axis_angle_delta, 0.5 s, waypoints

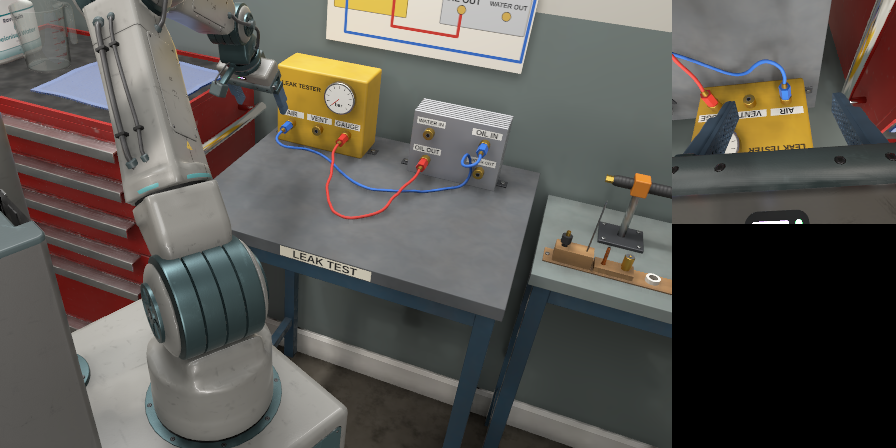R 532 486 159, 48 21 -85, -38 93 1, 90. Base. Camera -205 -432 654, 61 56 -56, 71 -71 5

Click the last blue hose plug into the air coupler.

position: -2.0 -1.0 1.2; rotation: -0.82 0.43 -0.38 0.3
base: 0.0 0.0 0.0
